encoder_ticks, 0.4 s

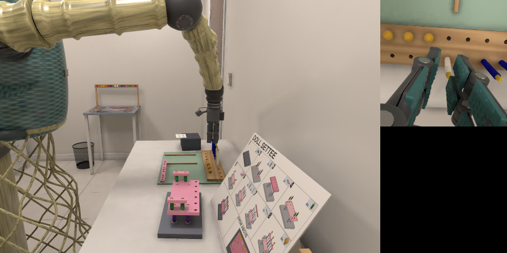R joints 100 13 50 83 -71 -55 86, 804 22 147, -1 0 -100, 44 90 0, 20. Torso joints 827. Base. Camera 412 -1042 493, 25 94 -25, 97 -25 0
3191,2194,2618,2989,1235,1419,3030,20,827,0,0,2048

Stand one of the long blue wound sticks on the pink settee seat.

3156,2136,2630,2886,1261,1402,3014,20,826,0,0,2048
